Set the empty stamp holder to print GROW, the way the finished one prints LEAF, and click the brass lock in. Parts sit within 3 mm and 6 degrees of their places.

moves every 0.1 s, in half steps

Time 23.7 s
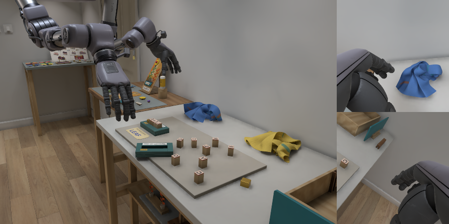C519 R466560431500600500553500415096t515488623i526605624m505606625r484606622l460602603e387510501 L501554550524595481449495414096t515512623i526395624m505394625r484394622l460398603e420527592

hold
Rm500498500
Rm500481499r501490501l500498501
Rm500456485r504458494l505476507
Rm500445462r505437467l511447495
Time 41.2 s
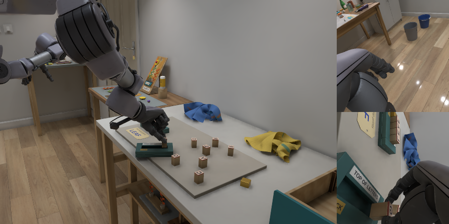C519 R496597467563577490518498598009t514528624i521558626m505545563r488542556l472540551e461506385 L337570578505595530600495499096t515512623i526395624m505394625r484394622l460398603e342543486

R500504506
R500502506502500500500
R500502504506500500500
R500502500510500500500
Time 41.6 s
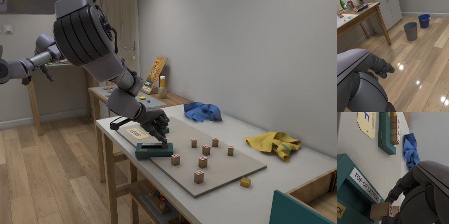C519 R496598467563577490519497598009t513528624i521558626m505545563r488542556l472540551e460507385 L337570578505595530600495499096t515512623i526395624m505394625r484394622l460398603e342543486

R500502498516500500500
R500504496518500500500t507521493r500501500
R500506494518500500500
R502506494516500500500
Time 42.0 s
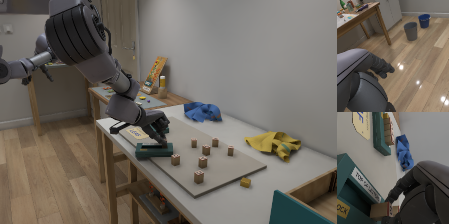C519 R496599466563578500519485597009t514527624i521557626m505545563r488543556l472540551e456507383 L337570578505595530600495499096t515512623i526395624m505394625r484394622l460398603e342543486

R502504496512500500500
R502504498506500500500
R502504500
hold
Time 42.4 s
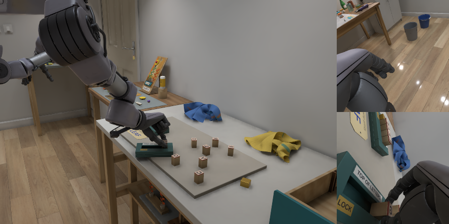C519 R497600466563578504519480596009t515527624i521558626m505545563r488543556l472540551e454507383 L337570578505595530600495499096t515512623i526395624m505394625r484394622l460398603e342543486

R502502500
hold
hold
Rt503514497i499487495
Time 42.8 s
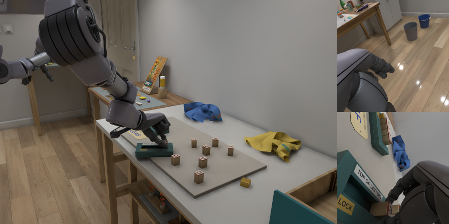C519 R497600466563578504519480596009t515527624i521558626m505545563r488543556l472540551e454507383 L337570578505595530600495499096t515512623i526395624m505394625r484394622l460398603e342543486

R502500502t501503499i500497499
Rt500499500i500501500
hold
Ri500501500
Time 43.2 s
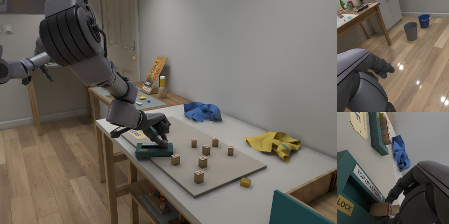C519 R497600466563578504519480596012t514525624i522559626m505545563r488543556l472540551e454507383 L337570578505595530600495499096t515512623i526395624m505394625r484394622l460398603e342543486

Rt501500500i500501500
Rt501497500i501504500
Rt501493500i501510500m500499504r500498504l500499503
R500492500t500490500i501513500m500499506r500497506l500498505
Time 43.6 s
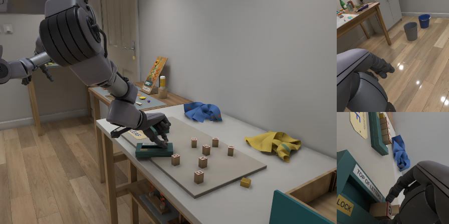C519 R497600466563578504519480596017t515522624i522564626m505545564r488543557l472539552e454508383 L337570578505595530600495499096t515512623i526395624m505394625r484394622l460398603e342543486

R500480500t500490500i501513500m500500506r500497507l501498505
R500460498t500490500i501511500m500500506r500499506l500499505
R500446498t500494500m500500505r500500504
R500448500t500498500m500499504
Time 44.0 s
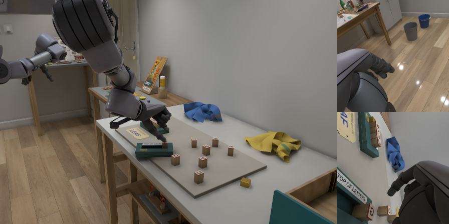C519 R497591466563578504519480596036t515510624i523579626m505544572r489540565l473538558e462500381 L337570578505595530600495499096t515512623i526395624m505394625r484394622l460398603e342543486

R500460502t500501500r500500501l500500501
R498478502t500503500m500500501r500500501
R500492500t500502500
hold
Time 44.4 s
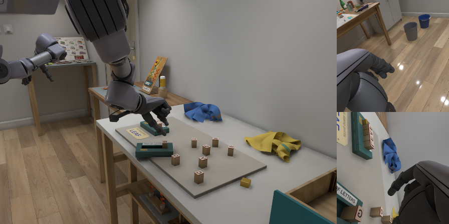C519 R497586466563578504519480596034t515512624i523579626m505544574r489540566l473538559e468495381 L337570578505595530600495499096t515512623i526395624m505394625r484394622l460398603e342543486

hold
hold
R504502500500502500500
R518504500500506496500
R538506501500512492500
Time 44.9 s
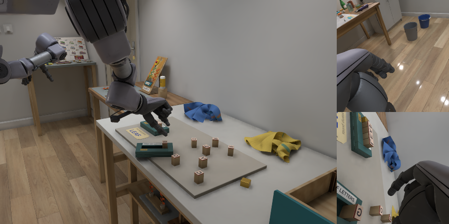C519 R498587466563577503520480596034t515512624i523579626m505544574r489540566l473538559e468496381 L337570578505595530600495499096t515512623i526395624m505394625r484394622l460398603e342543486

R556510499500518490500
R574512499500524486500
R586512497500532482500
R592512496500538482500
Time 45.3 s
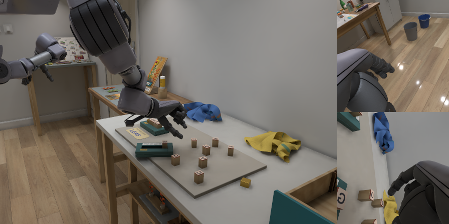C519 R515589465571570491535476591034t515512624i523579626m505544574r489540566l473538559e468504386 L337570578505595530600495499096t515512623i526395624m505394625r484394622l460398603e342543486

R598512494500542482500
R604510492502548482500
R600510492502552482500
R590510491502556484500
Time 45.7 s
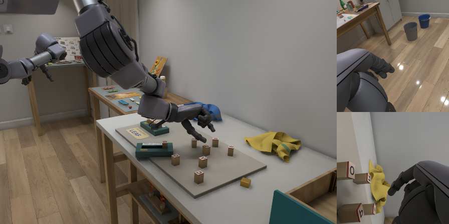C519 R537591462572561467560469573034t515512624i523579626m505544574r489540566l473538559e468517397 L337570578505595530600495499096t515512623i526395624m505394625r484394622l460398603e342543486

R578510493502558488500
R564510499504560492500
R550512507504558496500
R532512517504556500500
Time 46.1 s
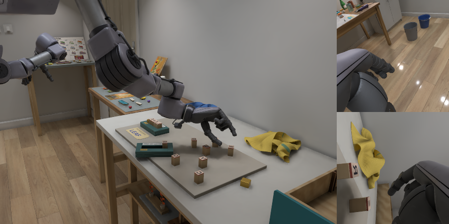C519 R551594461555558440584463540034t515513624i523579626m505544574r489540566l473538559e471529417 L337570578505595530600495499096t515512623i526395624m505394625r484394622l460398603e342543486

R520510524504554504500
R507508534504550506500
R495504542504546508500
R487502546504542512500
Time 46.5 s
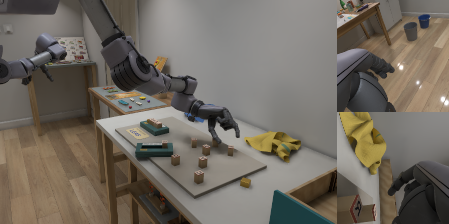C519 R552595467527562426594466505034t515513624i523579626m505544574r489540566l473538559e474534440 L337570578505595530600495499096t515512623i526395624m505394625r484394622l460398603e342543486

R483498550504538512500
R481494548502530512500
R479492546502524512500
R481492540502520510500
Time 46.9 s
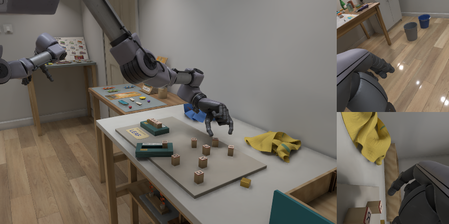C519 R547595477503565424595475482034t515513624i523579626m505544574r489540566l473538559e478533457 L337570578505595530600495499096t515512623i526395624m505394625r484394622l460398603e342543486

R486492530502514506500
R490494520502510504500
R496498508
R500498504500502502500
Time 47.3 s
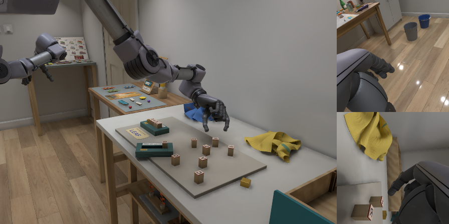C519 R544593482494566425594478474034t515513624i523579626m505544574r489540566l473538559e479531463 L337570578505595530600495499096t515512623i526395624m505394625r484394622l460398603e342543486

hold
hold
hold
R498518490t500502500i500497500
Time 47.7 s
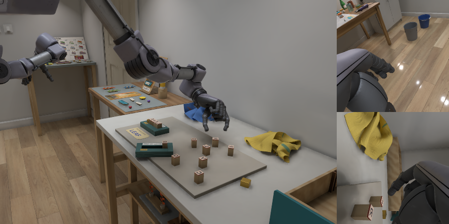C519 R544593482493566425594479473034t515513624i523579626m505544574r489540566l473538559e479531464 L337570578505595530600495499096t515512623i526395624m505394625r484394622l460398603e342543486

R498534484500498500500t500505500i500495500
R496536484i500495500
R498530490t500504500i500494500
R500522494t500504500i500494500
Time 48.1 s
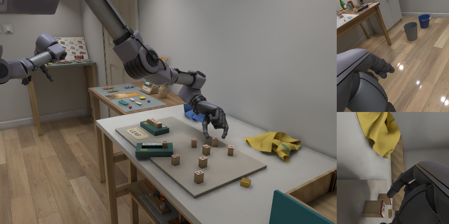C519 R543600479494566425594479474027t515517624i523574626m505544574r489540566l473538559e478531465 L337570578505595530600495499096t515512623i526395624m505394625r484394622l460398603e342543486

R500516496i500494500
R500510498t500504500i500494500
Rt500504500i500494500
Rt500504500i500494500
